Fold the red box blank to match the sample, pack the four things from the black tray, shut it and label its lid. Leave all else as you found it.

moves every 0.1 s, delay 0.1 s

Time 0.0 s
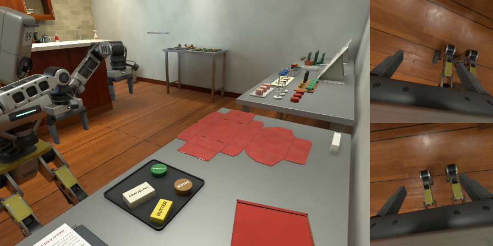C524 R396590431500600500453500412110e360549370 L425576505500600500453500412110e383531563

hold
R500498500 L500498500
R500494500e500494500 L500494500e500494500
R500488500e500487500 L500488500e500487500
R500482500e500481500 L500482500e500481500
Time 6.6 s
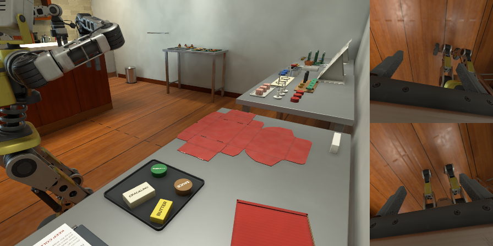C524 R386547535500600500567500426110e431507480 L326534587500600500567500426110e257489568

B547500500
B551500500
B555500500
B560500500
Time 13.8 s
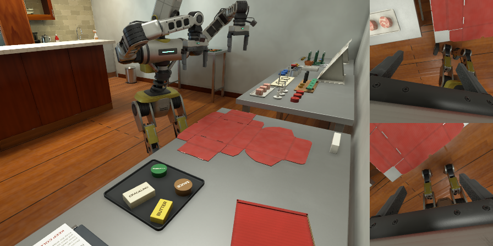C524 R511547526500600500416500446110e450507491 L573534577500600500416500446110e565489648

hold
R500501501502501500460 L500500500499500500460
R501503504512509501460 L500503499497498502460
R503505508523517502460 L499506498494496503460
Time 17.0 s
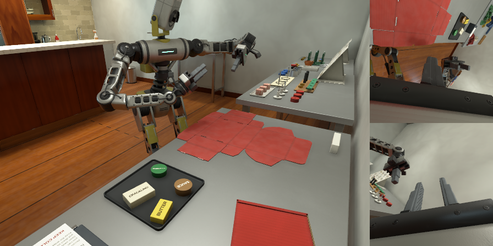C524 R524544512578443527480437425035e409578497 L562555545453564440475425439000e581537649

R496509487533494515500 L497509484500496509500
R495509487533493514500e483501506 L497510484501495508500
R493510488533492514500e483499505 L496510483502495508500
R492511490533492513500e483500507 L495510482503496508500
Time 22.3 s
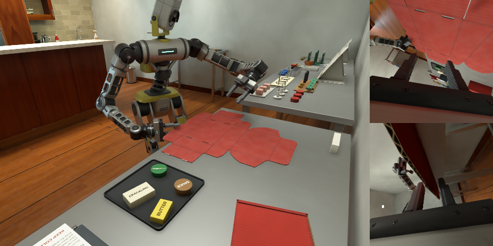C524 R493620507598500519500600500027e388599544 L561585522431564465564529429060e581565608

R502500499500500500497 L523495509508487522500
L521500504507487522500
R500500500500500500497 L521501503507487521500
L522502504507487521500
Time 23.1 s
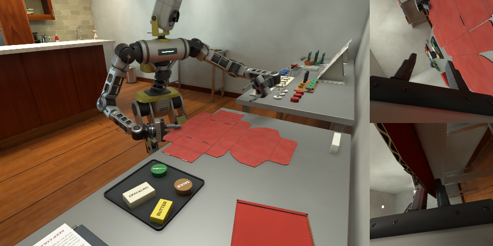C524 R494620507598500519500600500015e389599544 L580583527420524445548580465060e580567615

R500500500500500500485 L522501503507488520500
L514501501504493512500
L505501500501497504500
L500500500
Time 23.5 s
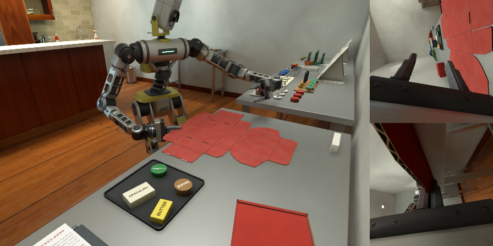C524 R494620507598500519500600500003e389599544 L588583528424511436533592477060e579569615

R500500500499500499500
R499501501496500494500 L500501500
R498502502492500489500 L500503500501500500500
R497502503491501486500 L499504499
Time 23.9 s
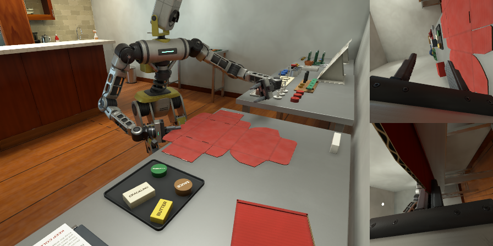C524 R493620507598495520506600496003e390600545 L588584528425511435533592477060e579569616

R497501503490501484500 L499505499
R497501504490500484500 L499511498500499501500
R497500503490500484500 L499516497500499502500
R496499504490501485500 L498515497500499502500
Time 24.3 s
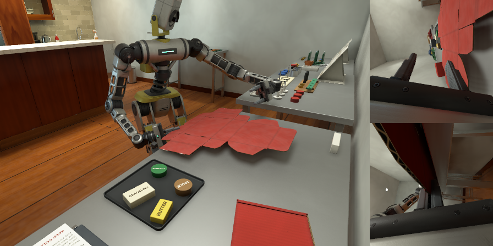C524 R492621509595477521527595482003e398603549 L587587528425510435532592478060e579570615

R496498504490501486500 L499509498
R497498503494501491500
L500501500
hold
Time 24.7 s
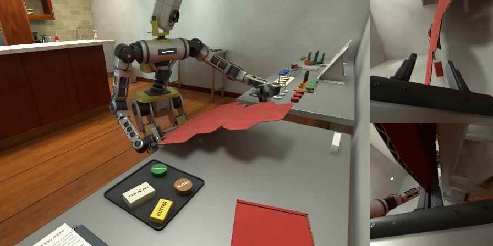C524 R491621510591465523541587472003e404605549 L587591527425509434531593478060e577572613

hold
L488503488502500502494
L475506477503500504482e496506495
L468506472
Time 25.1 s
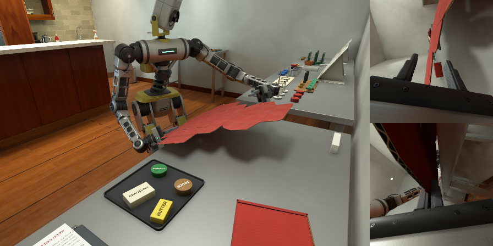C524 R491621510591465523540587472003e404605549 L583591524425509435529593480043e577573613

R500499500 L470504473501500501488
L470504473
L472504475
L482503485
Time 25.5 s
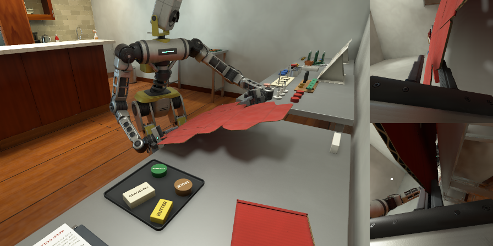C524 R491621510591465523540587472003e404605549 L570593512425509435527594481030e575576609

L493501495500499500470
hold
R500500500499500499500
hold
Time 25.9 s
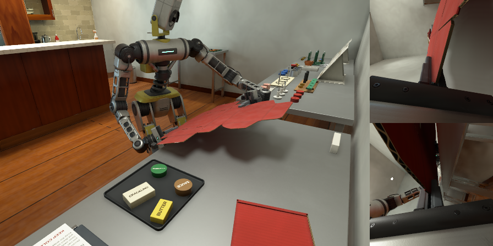C524 R491621510591465523540587472003e404605549 L567594510425509434528594481003e573578608

R500499501501500501500 L500500500499500500500
R497495503507500510500e478495505 L500502500497500496500
R494492504514500520500 L498505501494500492500
R493489504517499525500 L497506502493500490500
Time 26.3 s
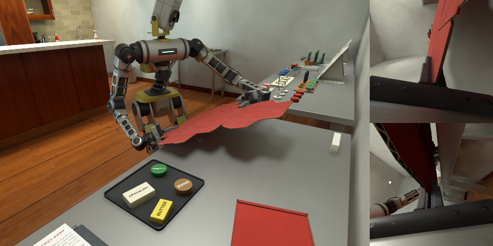C524 R490620511594473520531592478003e400604550 L567594510425510434531593478003e573578608

R495489504518499525500 L497507502493500489500
R497489503518499525500 L497508502492500489500
R498489502518499526500 L496508502492501488500
R500489501519500526500 L495508500492501488500
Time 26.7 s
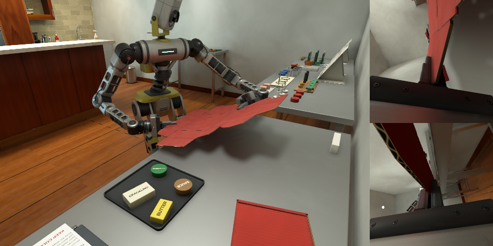C524 R488615512598504517495600503003e382596548 L566598511427514433544584469003e572579610

R502489502519500526500e475459440 L495507499492502489500
R503490502518501524500e485455434 L495507497493504490500
R503492502517502522500 L494507495493504491500
R504493502517502522500 L493507495493505491500
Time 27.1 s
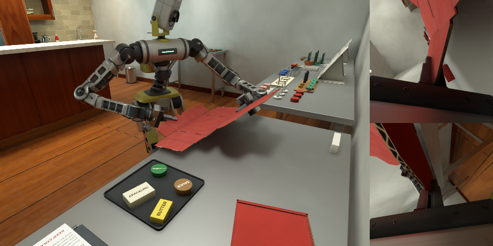C524 R488611512592534519462588528003e370579526 L565601510428518433555573460003e572580611

R506493501518503522500 L494507495492505491500
R507494499519503523500 L494508494492505490500
R508495498520504524500 L493509494491505490500
R509496497521504524500 L493508495491505491500
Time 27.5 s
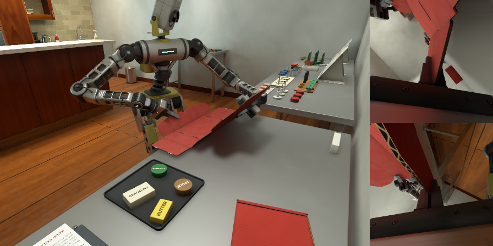C524 R490608512579556525440562551003e374571511 L563604508426521436561560449003e571581607

R511497496522504523500 L494507495492505493500
R512498495523505523500 L496505493494505494500
R512498495523506522500 L496503491495506496500
R512498494523506521500 L497502490497506498500
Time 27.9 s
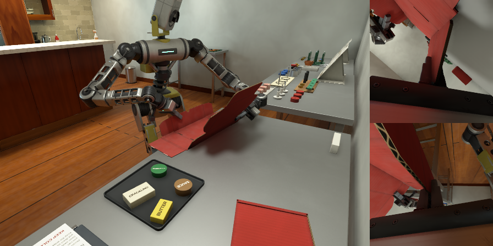C524 R494607510559570540430521568003e388575503 L561607506424523440563548439003e569582603

R512499494524506520500 L497502490499507499500
R511501493525506520500 L498502490500507500500
R511503493525507519500 L497502490500506500500
R510504492525506519500 L497502491500505500500
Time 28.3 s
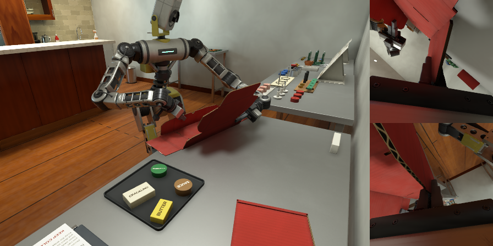C524 R498607508542569559437475574003e404576497 L560607502418522447557548433003e568579592

R510505492525504519500 L498501493500504499500
R509507491525503519500e540497495 L498501496
R508509491525502519500e543496498
R507508493520501515500e539497501 L498501500499501500500
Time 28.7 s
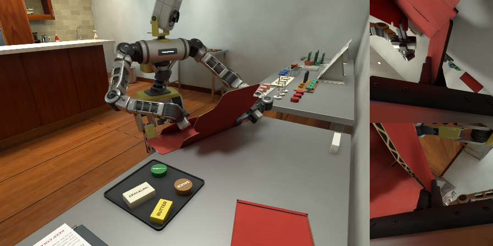C524 R501610504527554580454434560003e420576494 L560607500416523451554547430003e567576585

R505504497510501508500 L499502500
R503499500498501499500 L500501499499501499500
R502495503487501489500 L501501499497500497500
R501492504478500483500 L502500499494500495500
